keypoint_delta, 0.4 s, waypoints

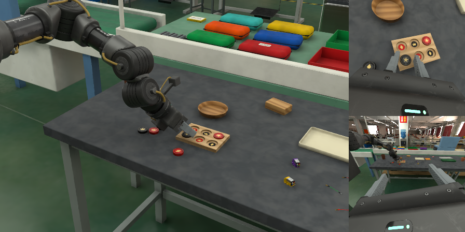R -280 318 247, 53 7 85, 83 -24 -50, 110. L 35 610 996, 58 73 35, 52 0 -86, 38. Camera 641, 0 50 87, 100 0 0

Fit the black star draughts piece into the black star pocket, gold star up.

R500500500 L481449487509500486491501515
